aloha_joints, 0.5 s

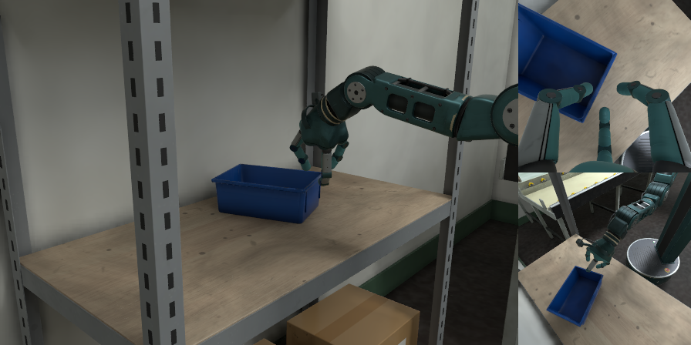R joints -48 38 64 -10 -45 159, 557 430 113, 50 -4 -87, -42 -89 -20, 44, tips 0 -30 153, 26 15 152, -26 15 152. Torso joints 556. Camera -471 597 389, 96 -4 -27, -4 -100 0
[-0.845, 0.665, 1.113, -0.177, -0.786, 2.778, 0.30, 0.000, -0.030, 0.153, 0.026, 0.015, 0.152, -0.026, 0.015, 0.152, 0.556]

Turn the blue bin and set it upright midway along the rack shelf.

[-0.836, 0.722, 0.863, -0.211, -0.594, 2.823, 0.30, 0.000, -0.030, 0.153, 0.027, 0.015, 0.152, -0.027, 0.015, 0.152, 0.556]
